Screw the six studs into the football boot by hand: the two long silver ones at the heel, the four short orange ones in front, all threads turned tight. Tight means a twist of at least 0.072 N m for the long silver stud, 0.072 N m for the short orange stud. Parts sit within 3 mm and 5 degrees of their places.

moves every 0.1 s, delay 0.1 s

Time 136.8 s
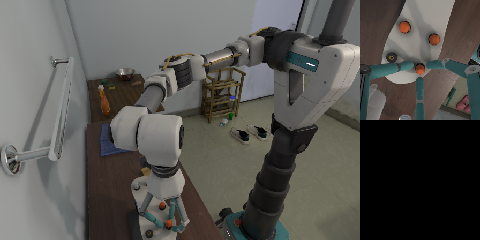C533 R492630327500600500589500545027t500480699i517510699m483510699e498558416

R501499500500429500500
R501499500500429500500
R501499500499429500500
R502499499499428500500
R502499499499428500500
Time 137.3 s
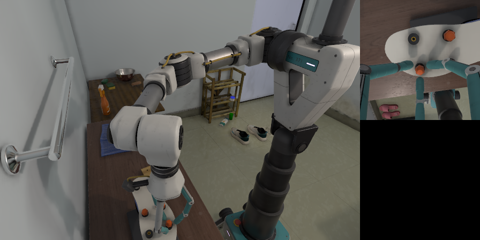C533 R492630327500600500511500599027t500480699i517510699m483510699e498556416

R502499500500428500500
R501499500500428500500
R501499499500429500500
R501499499500429500500
R501499499500429500500
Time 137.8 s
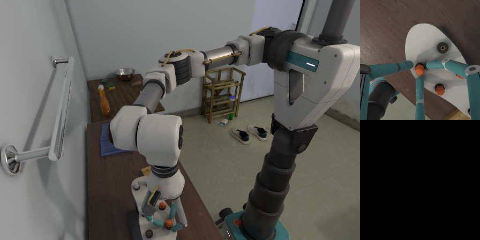C533 R492630327500600500422500563027t500480699i517510699m483510699e498554416

R501499499499428500500
R501499500499428500500
R502499500499428500500
R502499500500430500500t500502500i499499500m502499500
R502499499500439501500t500507500i494496500m504498500
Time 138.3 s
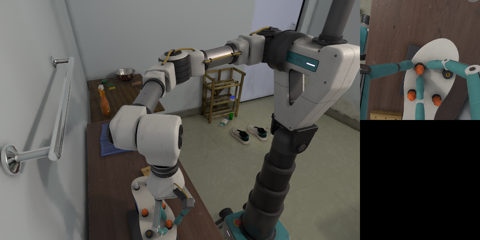C533 R492630327500600500405500469027t500480699i517510699m483510699e498553416

R501500499500452501500t500509500i493496500
R501500499500470500500t500504500i497498500m504498500
R501499500500487500500t500499500i497499500m504498500
R501499499500506500500m504498500
R501499499500522500500t500505498i495497498m504497498e501505499
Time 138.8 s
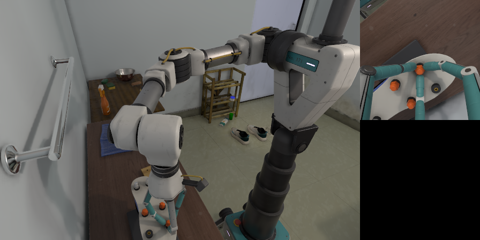C533 R492630327500600500433500426015t500485699i511507699m488507699e498553416

R501499500500541500500t500514496i486492494m513492494
R502500500501556500500t500520493i477487489m522487489
R502499500501566500500t500520493i476486489m523486489
R501499499501570500500
R501499499500572500500t500518493i476486489
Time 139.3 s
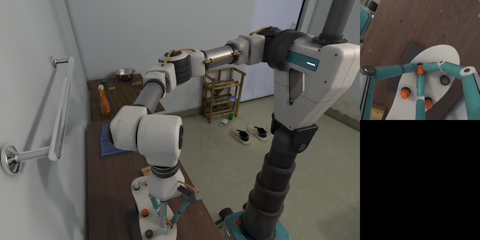C533 R492631327500600500402500482010t500489698i510506698m490507698e498554416

R501499499500573501500
R501499500500573501500i476487489
R501499500500573500500
R501499500500572500500
R501499500500572500500
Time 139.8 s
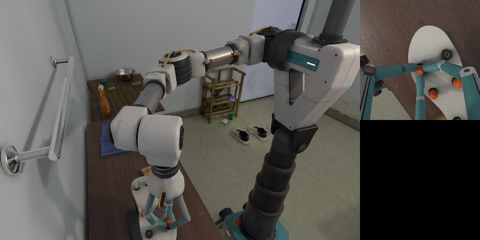C533 R492631327500600500432500574010t500489698i509506698m490507698e498555416

R502499499500573500500
R502499499500573500500
R502499499500573500500e501507499
R502499499501573500500
R502499499501573500500
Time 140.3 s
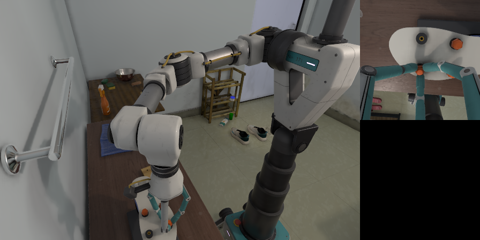C533 R492631327500600500526500596010t500489698i509506698m490507698e498557416

R502499499500573500500
R502499499500572500500
R502499499500572500500
R501499499500572500500
R501499499500573500500
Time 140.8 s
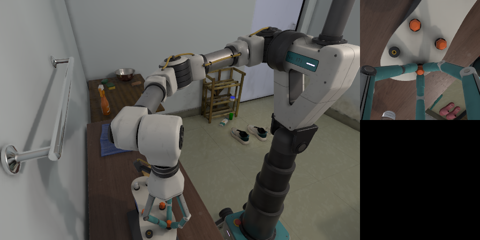C533 R492631327500600500596500529010t500489698i510506698m490507698e498559416

R501499499500573500500
R501499499500573500500e502508498
R501499499500573500500i475487488m523487489
R501499499500571500500
R501499499500562500500
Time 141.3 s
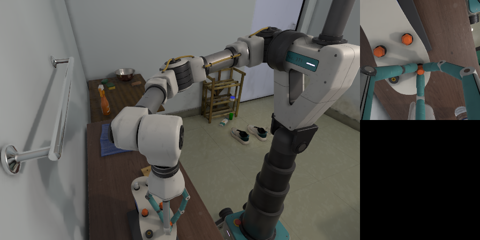C533 R492631327500600500575500434010t500489698i510506698m491507698e499562416

R501498499500549500500t500513495i481491492m517490492
R501499499500533500500t500505499i494497498m506496498
R501499499500519500500t500499500i501500500m499500500
Rt500499500i501501500m499501500
R501499499t500499500i501501500m498501500
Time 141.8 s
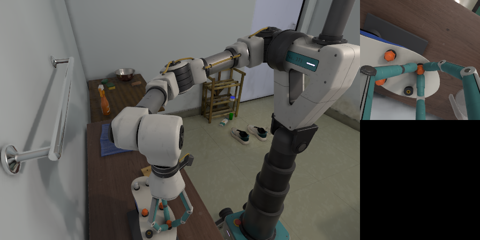C533 R492631327500600500529500404014t500487699i512507699m489508699e499563416

Rt500498500i501501500m498501500
Rt500495500i504503500m496502500
Rt500494500i504503500m496502500
Ri504502500m496501500
R502499500500494500500t500498501m497500501
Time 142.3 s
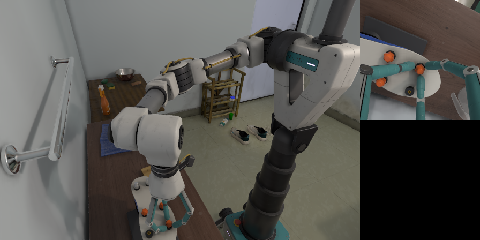C533 R492631327500600500527500404025t500481699i516510699m485510699e499563416

R502499500500483500500
R501499499500466500500
R501499499500449500500
R501499499500437501500
R501499500500430501500
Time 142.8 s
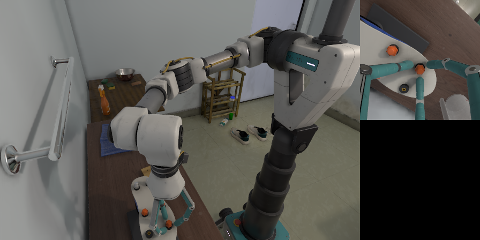C533 R492631327500600500562500422028t500480700i517510699m482510700e499561416

R502499500500427500500
R501499500500426500500
R501499499500425500500
R501499499500425500500
R502499499500425501500
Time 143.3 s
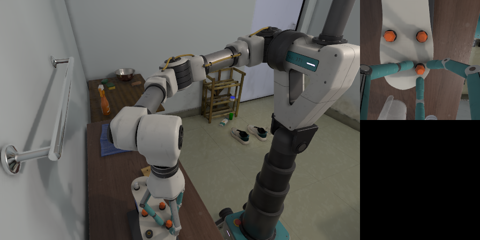C533 R492631327500600500599500512028t500480700i517510699m482510700e498558416

R502499500500426500500
R502499500500426500500
R501499500500426500500
R501499499499425500500
R501499499499425500500
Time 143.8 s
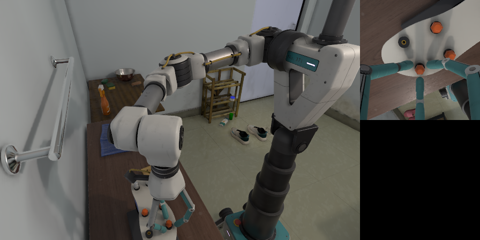C533 R492631327500600500541500591028t500480700i517510699m482510700e498556416

R501500499499425500500
R501500500500426500500
R501499500500426500500
R502499499500426500500
R502499499500425500500
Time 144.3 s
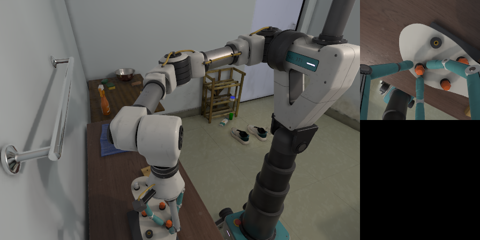C533 R492631327500600500442500581028t500480700i517510699m482510700e498555416

R501499499499425500500e500501500
R501499499499425500500
R501499500499426500500
R501499500500426501500
R501499500500426501500
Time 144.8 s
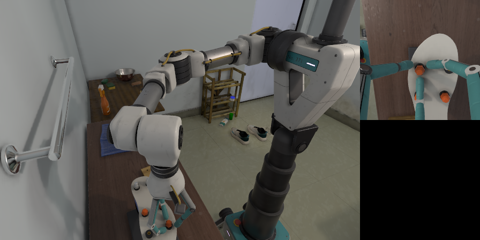C533 R492631327500600500400500491028t500480700i517510699m482510700e498554416

R502499499500431500500t500506500i496498501m505497500
R502499499500442500500i492496501
R502499499500459500500t500506500i496498500m505497500
Rt500501500m501500500
R501499500500496500500t500507498i492495497m509495497
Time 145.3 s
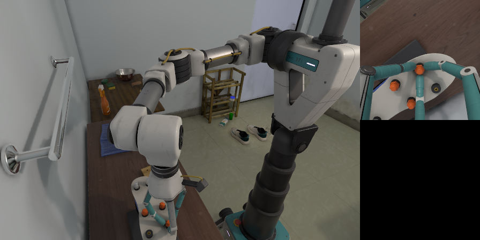C533 R492631327500600500438500421015t500486700i512507700m488507700e498553416

R501499500500513500500t500515495i482490493m518490493
R501499500500531500500t500519493i478487491m522487490
R501499499500549500500t500514495i483491493m517490493
R501499499501562500500
R501499499501568500500m516489493
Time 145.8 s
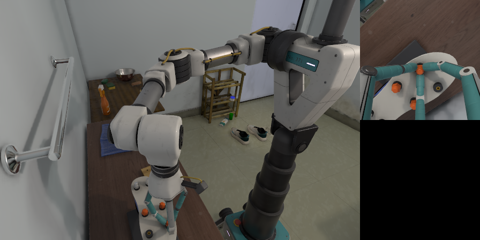C533 R492631327500600500416500445011t500488699i510506699m490506699e498553416

R501499499500571500500t500515494i482490492m518488492
R501499500500572500500t500517494i479488491m520487491
R501499500500572500500t500518493i477487489m523486489
R501499499500572500500t500519492m524485488e501507499
R501499499501572500500i476487489
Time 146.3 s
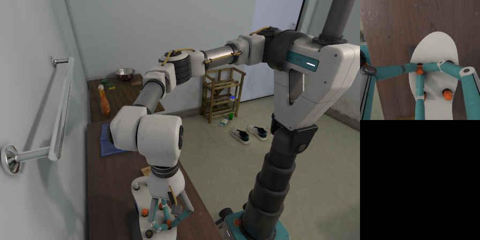C533 R492631327500600500408500540010t500489699i510506699m490506699e498555416

R502499499501572500500
R502499500500572500500i476486488
R502499500500572500500t500518493
R501499500500572500500
R502499499501573500500
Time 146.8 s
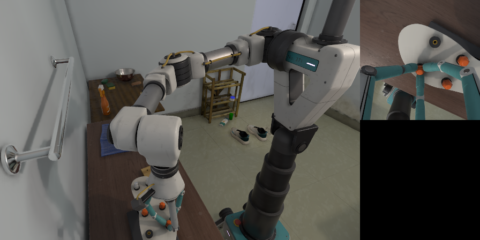C533 R492631327500600500484500599010t500489698i509506699m490506699e498557416

R502499499501573500500
R502498499501572500500
R502498499500572500500
R502499499500572500500
R502499499500572501500
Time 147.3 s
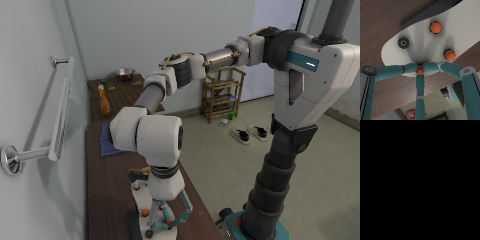C533 R492631327501600500575500566010t500489698i510506699m490506699e498558416

R502499499501572500500e502508499
R501498499501572500500
R501499499500573500500
R501499499500573500500
R501498499500572500500
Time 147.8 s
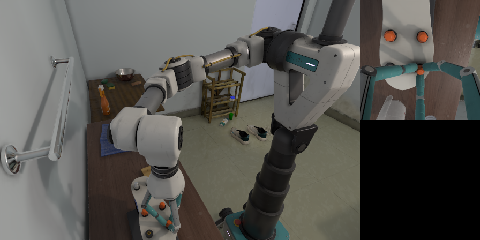C533 R492631327500600500596500472010t500489698i510506699m490506699e499560416

R501498499500566500500
R501499499501555500500
R501498499501541500500t500509497i487493495m512492495
R501498499500526500500t500501500i500500501m500500501
Rt500499500i501501500m499500500
